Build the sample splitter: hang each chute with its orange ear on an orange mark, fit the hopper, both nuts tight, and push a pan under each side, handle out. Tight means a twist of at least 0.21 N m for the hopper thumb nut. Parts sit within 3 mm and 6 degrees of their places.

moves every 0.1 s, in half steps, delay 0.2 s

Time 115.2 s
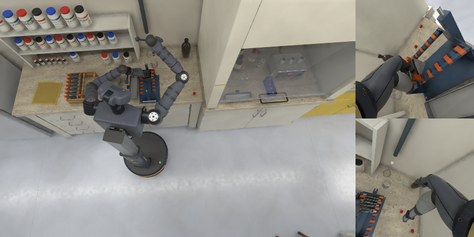C570 R458805502500600500518500598096t515488623i521606624m504606625r487607622l472604602e508794431 L418883488501597525400503492007t516468625i516437625m506456564r490458558l478459552e322862451

L500506500
hold
hold
hold
hold
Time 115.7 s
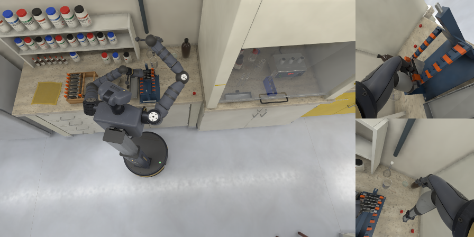C570 R458805502500600500518500598096t515488623i521606624m504606625r487607622l472604602e508794431 L418885488501597525400503493007t516468624i516437625m506456564r490458558l478459552e323863450

Lt500497499i500503499
L499498498t499500500i500500501
L500490500t500502500i500499500
L498478501t500503500i500498500
L498454501t500504500i500497499
L492438502500496500500t500508500i500492500m500500502r500500502l500501502
L471446504498484501500t500511500i500491500r500500503l500502503
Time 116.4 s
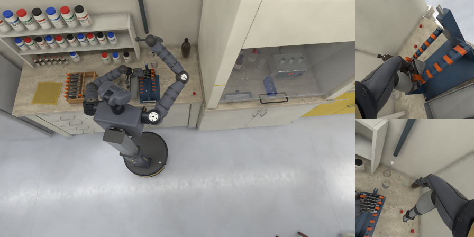C570 R458805502500600500518500598096t515488623i521606624m504606625r487607622l472604602e508794431 L418883488501597525400503492010t515471625i516435626m506456564r490458558l478459552e323862451

L445466510496470500500m500501507r500501504l501502503
L413488518496456500500m500501507r500500504l501502503
L391504526496444500500m500500506r500500502l501501503
L380512531496438500500r500500502l500500502
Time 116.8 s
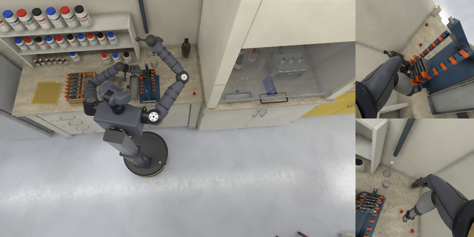C570 R458805502500600500518500598096t515488623i521606624m504606625r487607622l472604602e508794431 L414873488499597524401503484024t515480625i516426626m506456566r490458560l478460554e319858452

L378512532495436498500r499500502l500500502
L378512532495434498500m500500501
L378512532497434499500r500501501
L377512530497434499500r500501501l500499501
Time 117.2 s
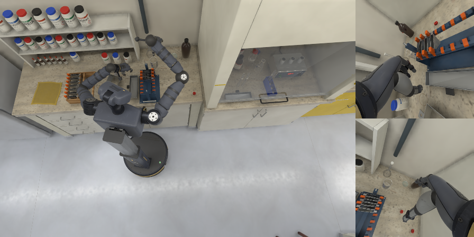C570 R458805502500600500518500598096t515488623i521606624m504606625r487607622l472604602e508794431 L387874494491598518419503441027t515483625i516425626m506457574r490459564l479461558e304857443

L376512526497434497500
L375512524497436497500r500501501
L375512520498436496500
L374510514498434496500
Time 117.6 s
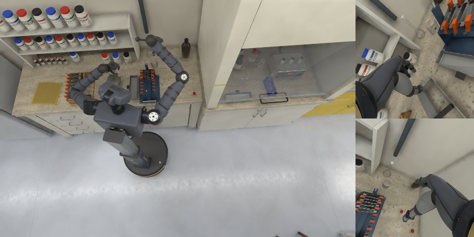C570 R458805502500600500518500598096t515488623i521606624m504606625r487607622l472604602e508794431 L360877500486599509457502410027t515483625i516425626m506457574r490459565l479461559e291854433

L374510509498434496500
L376510502500434496500
L374512498500434496500e465460461
L373512492500436496500e468456464
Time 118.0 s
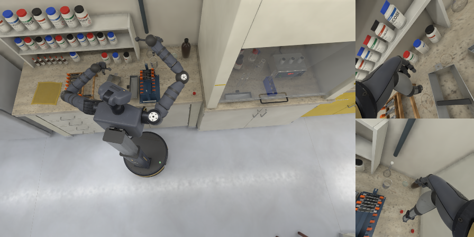C570 R458805502500600500518500598096t515488623i521606624m504606625r487607622l472604602e508794431 L333879503487599501504501400027t515483625i516425626m506457574r490460566l479461560e283848424

L373512488501436497500
L375512482501434497500
L375510478503434497500
L375510476503434497500
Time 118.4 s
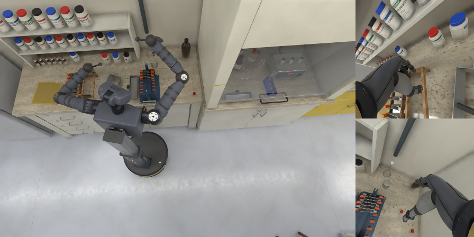C570 R458805502500600500518500598096t515488623i521606624m504606625r487607622l472604602e508794431 L306882501492600496550501413027t515483625i516425626m506457574r490460566l479461560e276840415

L373510472504436498500
L374512470504436498500
L376512469504436498500
L382510473504438500500
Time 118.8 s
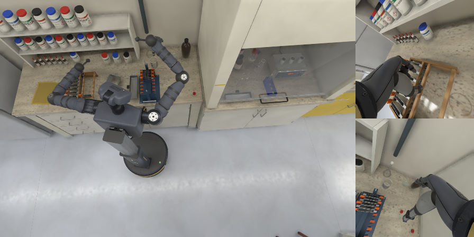C570 R458805502500600500518500598096t515488623i521606624m504606625r487607622l472604602e508794431 L279884496497600496585500447027t515483625i516425626m506457574r490460566l479461560e272831409

L390508476504442500500
L410508482504452500500
L433508489503464501500
L463512495501480502500
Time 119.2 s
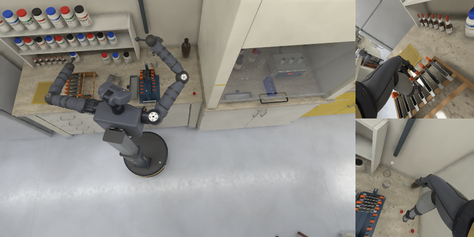C570 R458805502500600500518500598096t515488623i521606624m504606625r487607622l472604602e508794431 L257886491500600498599500484027t515483625i516425626m506457574r490460566l479461560e271827408

L486516498500492500500
L497510499
hold
hold
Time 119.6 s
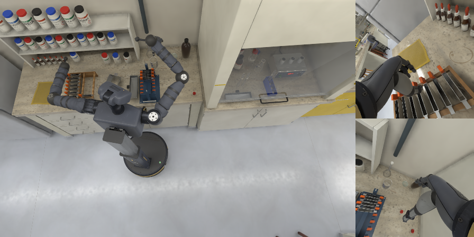C570 R458805502500600500518500598096t515488623i521606624m504606625r487607622l472604602e508794431 L244889489500600500600500507027t515483625i516425626m506457574r490460566l479461560e272832410

hold
L500500500
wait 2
L500508500t500495500i500505500
L500520500
L500532500501498502500t500495500i500505500
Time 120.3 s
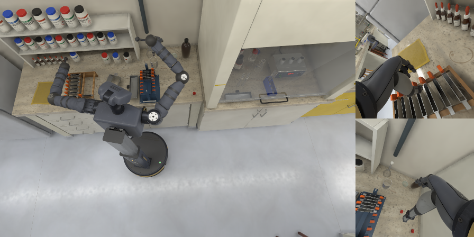C570 R458805502500600500518500598096t515488623i521606624m504606625r487607622l472604602e508794431 L244889489500600500600500507027t515483625i516425626m506457574r490460566l479461560e272833410

L499538498t499495500i499505500
L499536498i499505500
L500526500t500495500i500506500
L500512500t500495500i500506500
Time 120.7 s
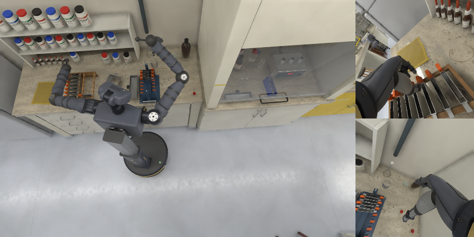C570 R458805502500600500518500598096t515488623i521606624m504606625r487607622l472604602e508794431 L244895489499600500600500508018t515477625i515431626m506457574r490460566l479461560e273836410

Lt500495500i500506500
Lt500495500i500506500
Lt500499499i500503499
Lt501494498i501507498m500500499r500499499l500500499
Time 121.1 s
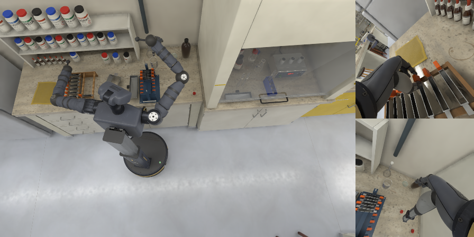C570 R458805502500600500518500598096t515488623i521606624m504606625r487607622l472604602e508794431 L244899489499600500600501508010t515471625i515437626m506457574r490460566l479461560e273838410

Lt501492497i501508497m500500497r500500497l501500497
Lt501491498
Lm500500497r500500497l501500497
Lm500500497r500500497
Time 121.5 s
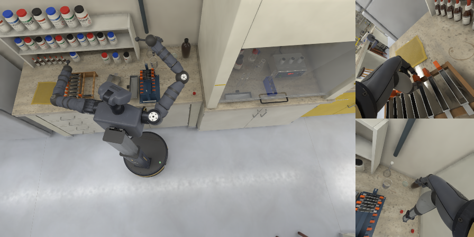C570 R458805502500600500518500598096t515488623i521606624m504606625r487607622l472604602e508794431 L244899489499600500600501508008t515471624i515439625m506456572r490460564l479461558e273838410

Lm500500497r500500497l500500498
L500498500
L500488500m500500497r500499498l500499498
L500474500
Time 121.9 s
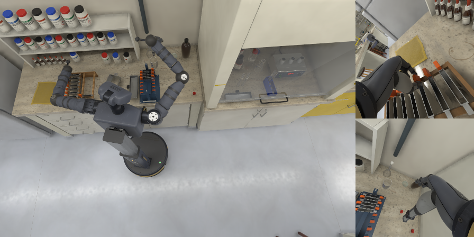C570 R458805502500600500518500598096t515488623i521606624m504606625r487607622l472604602e508794431 L244899489499600500600501508008t515471624i515439625m506456569r490460561l479461555e273838410

L500454500
L500434500m500499498r500499498l500499499
L502422499
L502418499
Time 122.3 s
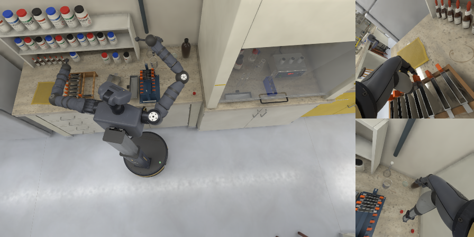C570 R458805502500600500518500598096t515488623i521606624m504606625r487607622l472604602e508794431 L244892489499600500600501508008t515471624i515439625m506456566r490459559l479459553e273835410

L508418498499504498500
L521422502499510498500
L551442505500524500500
L584464510500538500500
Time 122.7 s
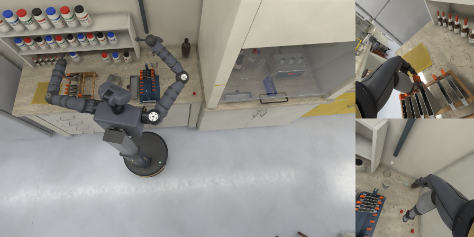C570 R458805502500600500518500598096t515488623i521606624m504606625r487607622l472604602e508794431 L245875489500600500600500506009t515471624i515439625m506455565r490459558l478459552e271827409

L610480515500548500500
L626488520499554498500
L631492522499558498500
L630492524499558498500e506562517
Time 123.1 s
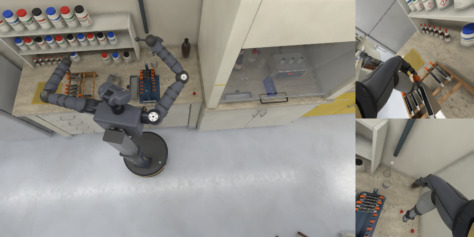C570 R458805502500600500518500598096t515488623i521606624m504606625r487607622l472604602e508794431 L260868491499600500598501482009t515471624i515439625m506455565r490459558l478459552e270816407

L628492525501558497500e515580528
L630488524502558499500e521578537
L630490520500556500500e526566543
L632490519500558500500
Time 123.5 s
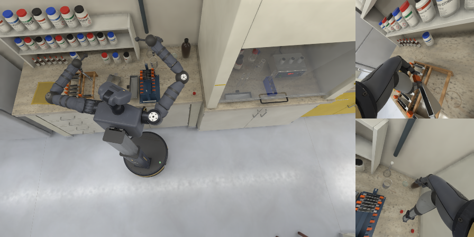C570 R458804502500600500518500598096t515488623i521606624m504606625r487607622l472604602e508795431 L291866497500600500579500439009t515471624i515439625m506455565r490459558l478459552e271827410

L631490517499558498500
L629490513499558498500
L629490509501558497500
L630490504501558497500
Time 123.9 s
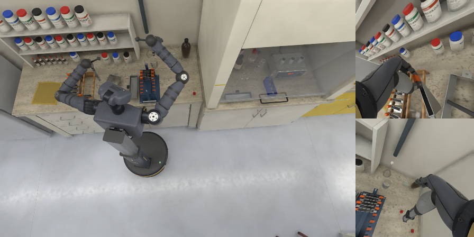C570 R458805502500600500518500598096t515488623i521606624m504606625r487607622l472604602e508794431 L319864500499600500546500411009t515471624i515439625m506455565r490459558l478459552e278840420

L630490500500556500500
L628490496500556500500
L628490492499558498500
L628490487499558498500
